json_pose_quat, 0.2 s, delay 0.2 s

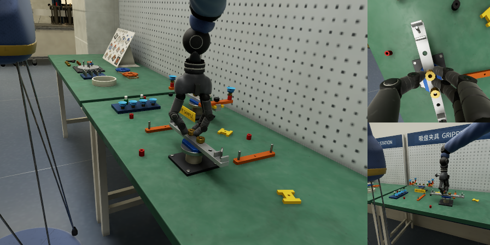R 562 -384 109, 1 -1 -100, 96 -28 1, 14, tips 0 -19 177, 15 19 178, -15 17 178. Base. Camera 152 -1046 446, 46 80 -38, 88 -48 6
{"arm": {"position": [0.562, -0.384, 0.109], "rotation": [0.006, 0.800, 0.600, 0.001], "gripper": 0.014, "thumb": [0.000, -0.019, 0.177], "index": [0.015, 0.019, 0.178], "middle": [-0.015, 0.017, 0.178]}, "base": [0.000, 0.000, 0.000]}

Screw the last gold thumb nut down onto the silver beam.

{"arm": {"position": [0.563, -0.384, 0.115], "rotation": [0.003, 0.594, 0.805, 0.000], "gripper": 0.026, "thumb": [0.000, -0.026, 0.176], "index": [0.015, 0.024, 0.178], "middle": [-0.015, 0.024, 0.178]}}
